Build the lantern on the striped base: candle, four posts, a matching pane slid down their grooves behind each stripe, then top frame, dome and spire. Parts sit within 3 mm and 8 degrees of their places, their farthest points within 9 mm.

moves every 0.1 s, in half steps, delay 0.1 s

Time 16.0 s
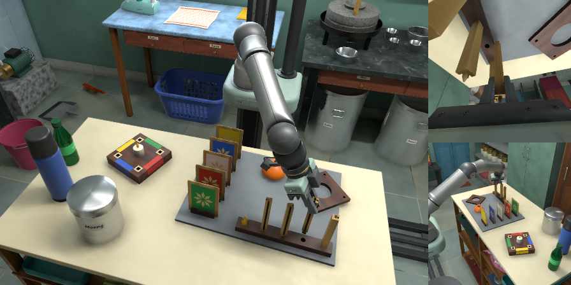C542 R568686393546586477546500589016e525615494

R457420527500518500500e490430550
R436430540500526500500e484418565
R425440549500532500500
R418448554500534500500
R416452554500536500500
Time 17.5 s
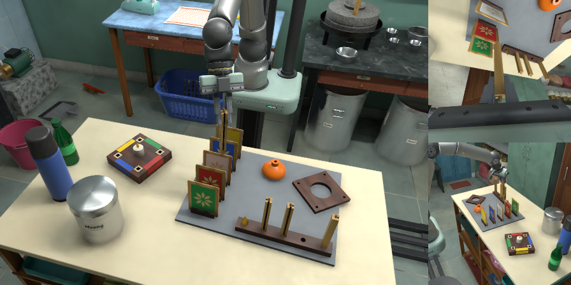C542 R504646435508586450599500515016e524572547

R412500559500538500500
R412508559501538502500
R412516560501536502500
R414528558500536500500
R414540558502536499500
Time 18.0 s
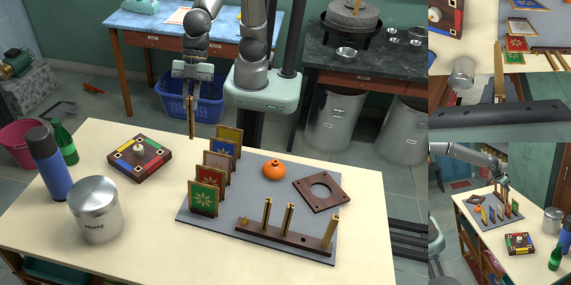C542 R480648451489586450598500479016e526569556

R417550556500536500500
R423560554500534500500
R430570551500530500500
R435576547501528502500
R447580539501524502500
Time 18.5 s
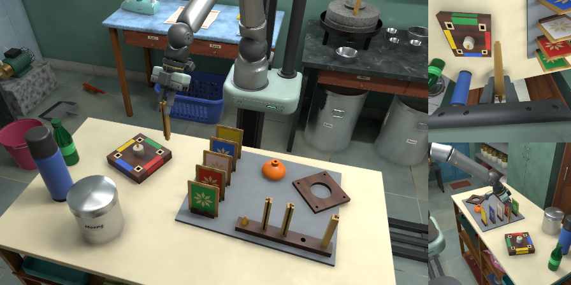C542 R458665466475586456586499450016e522570555

R460578530500518500500
R473562518500510500500
R488540507500504500500
R499518503
hold
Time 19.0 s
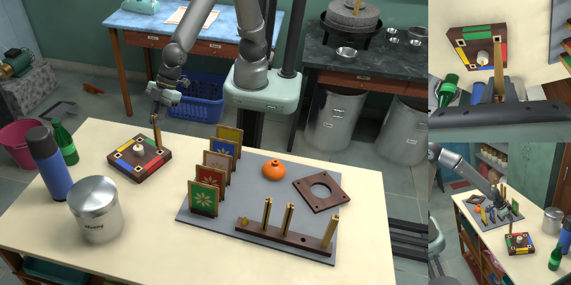C542 R450681472469586459580500440016e515573549

hold
hold
R499510498
R499520498502500499500
R499526498
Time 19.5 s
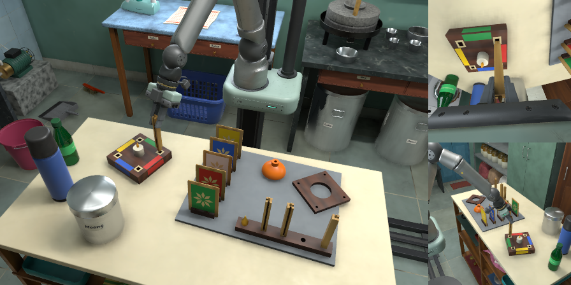C542 R450683472469586459580500440016e514574548

R500526500
R500526500
R499536498
R498540496
R497538497
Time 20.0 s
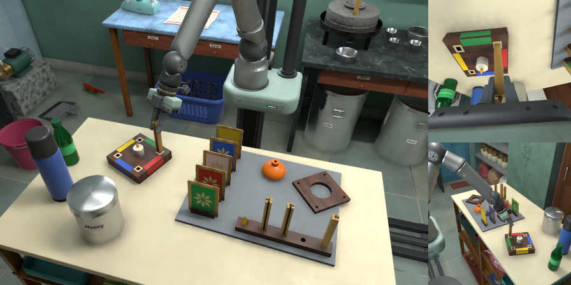C542 R450688472470586459580500440016e511575545

R498532496500500500500
R498530496
R499518498
R500506500
R500502500
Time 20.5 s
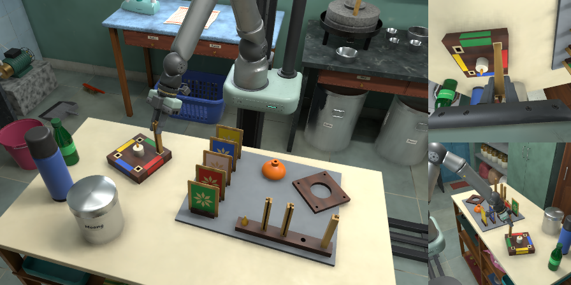C542 R450688472469586459580500440016e511575545

hold
hold
R500502500502500499522
hold
R500500500500500500500
R500500500
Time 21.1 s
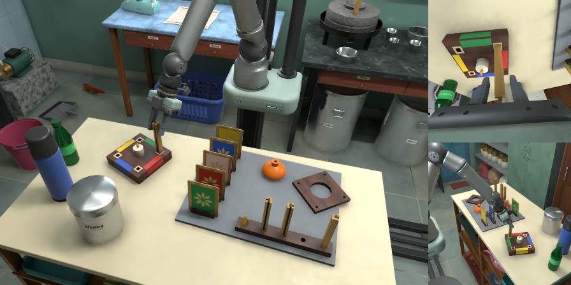C542 R450689472470586460580500440038e511576545

R503494503
R506482508
R515460515500500500504
R526436522
R541426515500498500500
